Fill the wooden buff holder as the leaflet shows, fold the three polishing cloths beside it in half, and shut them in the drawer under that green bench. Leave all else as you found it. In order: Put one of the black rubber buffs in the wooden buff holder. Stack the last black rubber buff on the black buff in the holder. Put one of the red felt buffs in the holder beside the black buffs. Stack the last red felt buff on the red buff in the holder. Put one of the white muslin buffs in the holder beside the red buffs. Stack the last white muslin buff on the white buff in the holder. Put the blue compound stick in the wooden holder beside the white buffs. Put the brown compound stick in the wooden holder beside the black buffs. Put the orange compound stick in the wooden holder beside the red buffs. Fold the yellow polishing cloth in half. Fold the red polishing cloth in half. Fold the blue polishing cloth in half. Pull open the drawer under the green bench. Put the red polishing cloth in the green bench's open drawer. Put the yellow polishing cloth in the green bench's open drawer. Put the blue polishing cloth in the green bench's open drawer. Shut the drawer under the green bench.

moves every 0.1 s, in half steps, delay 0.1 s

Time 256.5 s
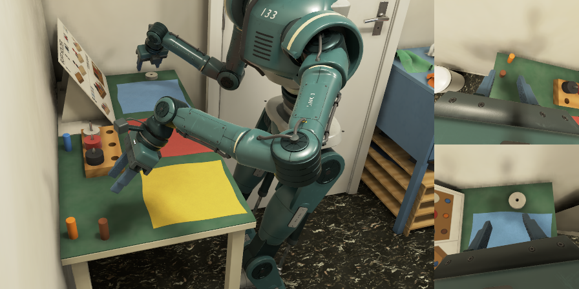C534 R433678661475582551590500544066e513662614 L441656446438577482471500596047e534609411

R501524571500512500500e488492519
R500538561500510500500e493496510
R498548539e499498504
R500550521502502501500
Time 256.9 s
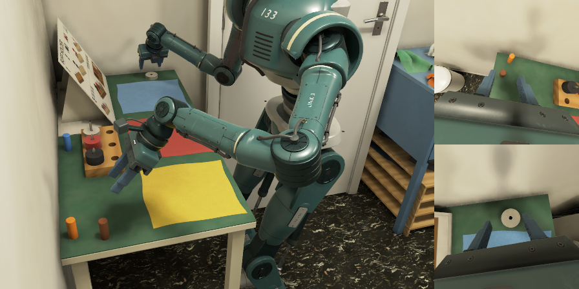C534 R433685674479582552592500538066e511661617 L441656446438577482471500596047e534609411

R500544508
R499536504
R499526502
R499516502
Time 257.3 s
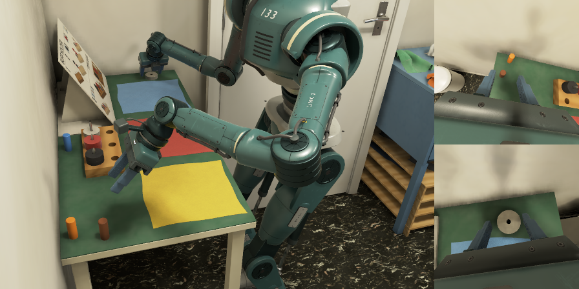C534 R433693676479582553593500538066e512661617 L441656446438577482471500596047e534609411

R499506502
hold
R500500500
hold
R500500500500500500496
hold
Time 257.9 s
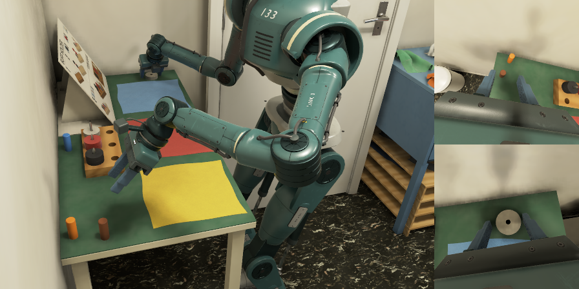C534 R433694676479582553592500538066e512661617 L441656446438577482471500596047e534609411

R500500500500500500496
hold
R500500500500500500496
hold
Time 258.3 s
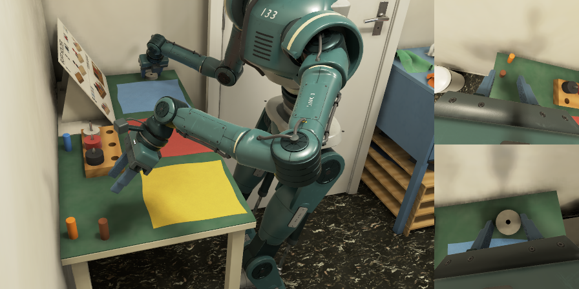C534 R433694676479582553592500538054e512661617 L441656446438577482471500596047e534609411

R500500500500500500496
hold
R500500500500500500496
hold
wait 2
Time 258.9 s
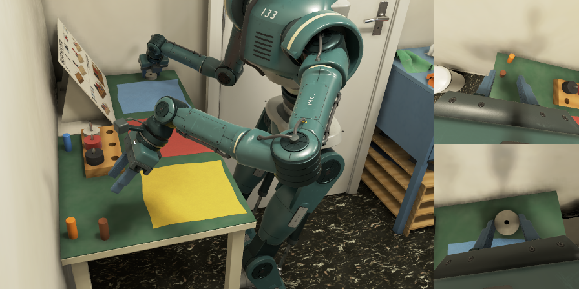C534 R433694676479582553592500538051e512661617 L441656446438577482471500596047e534609411

R499492497
R499484496
R500472494
R500464492
R499456489
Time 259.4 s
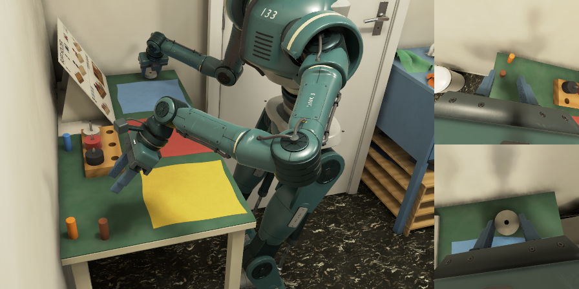C534 R433690675478582553593500538051e512661617 L441656446438577482471500596047e534609411

R499448483e489500496
R498448466500496500500
R499452449500492500500
R499466437500488500500
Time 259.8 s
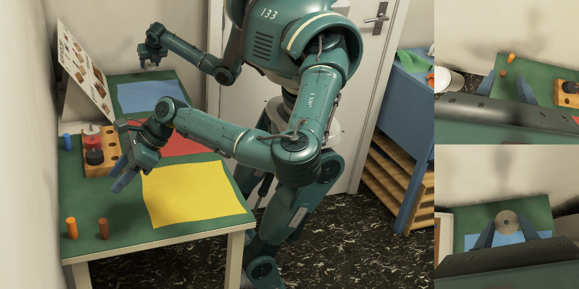C534 R433679669477582553592500540051e511661616 L441656446438577481471500596047e534609411

R499482429498486499500
R497490422498484499500e511510472
R497492422500486500500e511510470
R497494422500486500500e511508472
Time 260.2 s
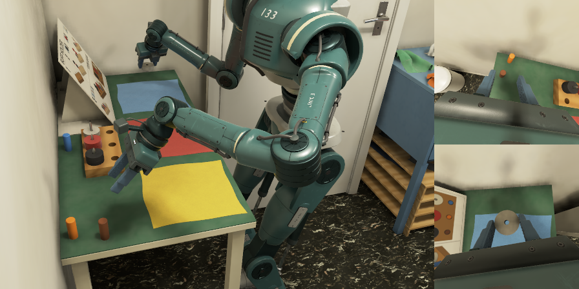C534 R433675654472582550587500549051e514663610 L441656446438577481471500596047e534609411

R498494424500484500500e512508474
R497494422500484500500
R499494422500486500500
R499494422500486500500
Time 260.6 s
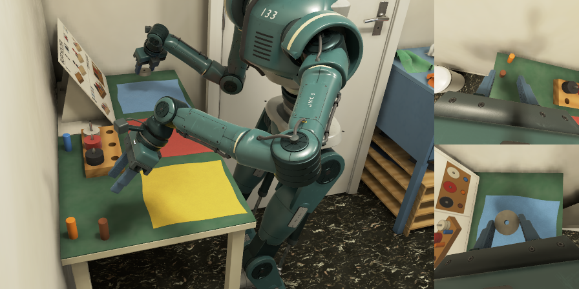C534 R432673637466582547581500559051e516665605 L441656446438577481471500596047e534609411

R497494422498484499500
R497492422498484499500e500504473
R497492422500484500500e501504469
R499494422500486500500
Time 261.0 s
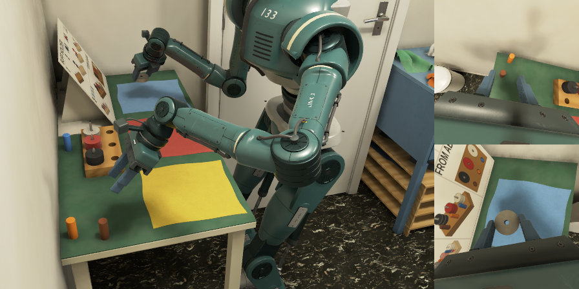C534 R432672620461582542574500567051e517666600 L441656446438577481471500596047e534609411

R499494422500486500500
R497492422500484500500
R497492422500484500500
R497494422498486499500e494500467
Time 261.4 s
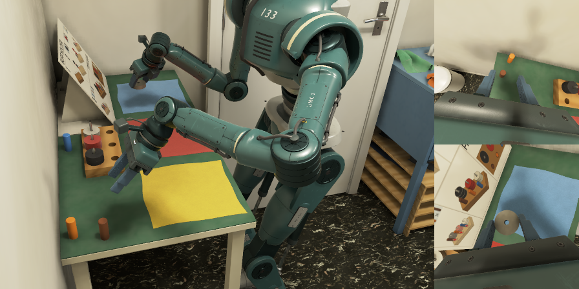C534 R431670603457582538566500575051e516666595 L441656446438577481471500596047e534609411

R495496423500490500500
R493498420500494500500
R493498422
R493500422
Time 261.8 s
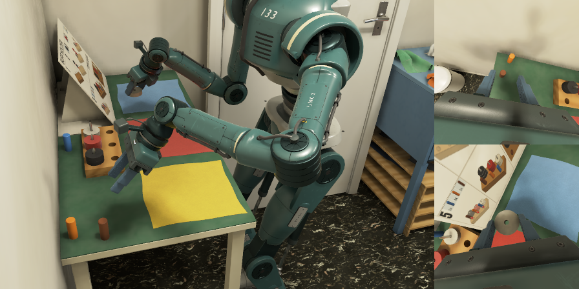C534 R430669586455582535561500579051e513666587 L441656446438577481471500596047e534609411

R492500424
R490500424
R490500424e470492474
R486500424e462490482
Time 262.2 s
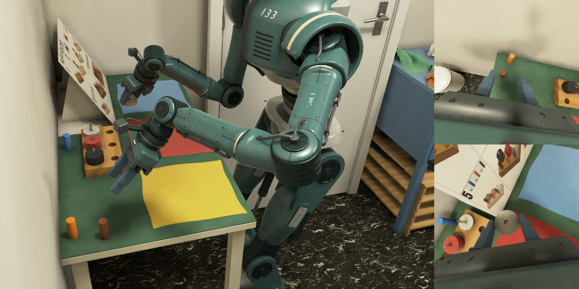C534 R428669569455582535561500579051e508664579 L441656446438577481471500596047e534609411

R480500431e462486476
R465502439
R446504450
R432506469
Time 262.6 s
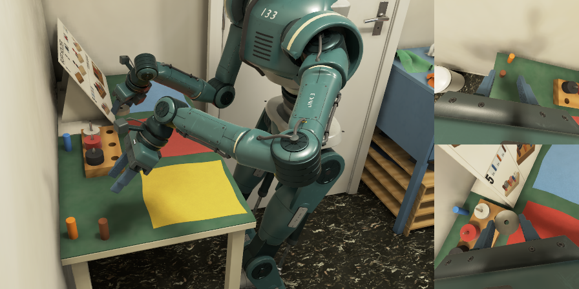C534 R422670555455582535561500579051e499660573 L441656446438577481471500596047e534609411

R430506483
R434508490
R445508494
R457508497
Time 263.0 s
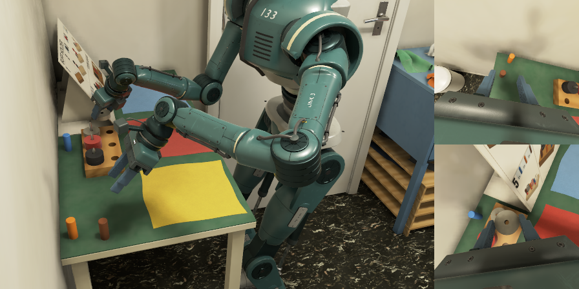C534 R408671551455582535561500579051e489655570 L441656446438577481471500596047e534609411

R466508500
R475508501
R484506499
hold
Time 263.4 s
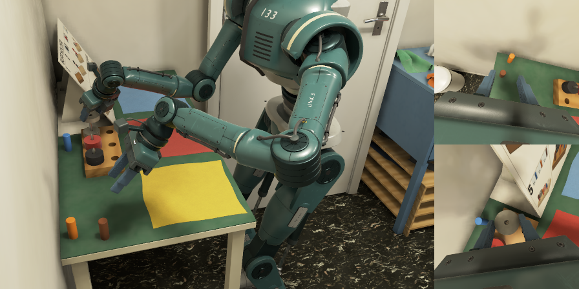C534 R401673551455582535561500579051e486653569 L441656446438577482471500596047e534609411

hold
hold
R500500500
R498502499
hold
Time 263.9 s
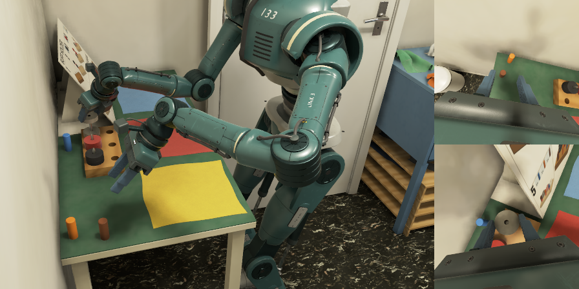C534 R401673551454582535561500579051e486652569 L441656446438577482471500596047e534609411

R498504499
R498506499
R498508499
R498510499
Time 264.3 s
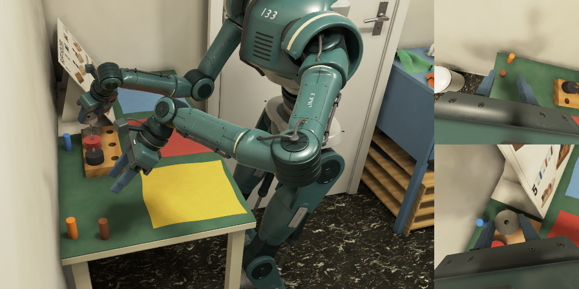C534 R400674550454582535561500579051e486652569 L441656446438577482471500596047e534609411

R498512499
R500512500
R500514500
R498516499
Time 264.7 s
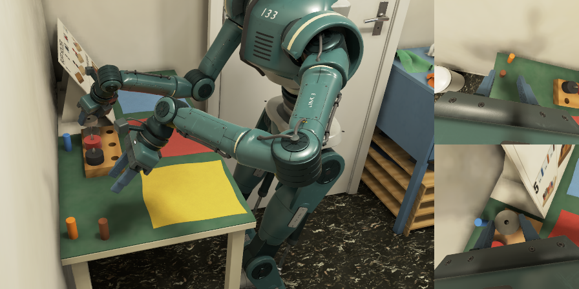C534 R400676550455582535561500579051e486653569 L441656446438577482471500596047e534609411

R498498499
hold
hold
hold
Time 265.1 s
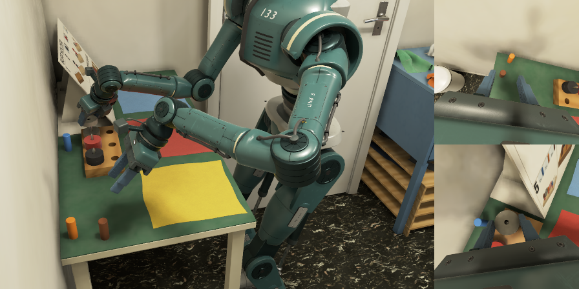C534 R400676550455582535561500579051e486653569 L441656446438577482471500596047e534609411

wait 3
R500500500
R500502500
R502504501
R502508501
R502508501
R500510500
